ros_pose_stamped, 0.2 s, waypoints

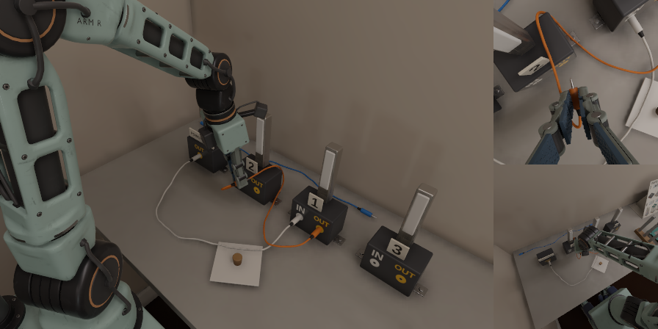R 429 33 114, 20 -8 -98, -36 -93 0, 10. Camera -37 -382 643, 60 51 -62, 65 -76 1
pose: {position: {x: 0.4293, y: 0.0327, z: 0.1137}, orientation: {x: 0.977, y: -0.184, z: 0.106, w: 0.021}}
gripper: {position: 0.0105}

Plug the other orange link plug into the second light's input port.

pose: {position: {x: 0.4128, y: 0.0664, z: 0.0910}, orientation: {x: 0.991, y: -0.089, z: 0.104, w: 0.010}}
gripper: {position: 0.0057}
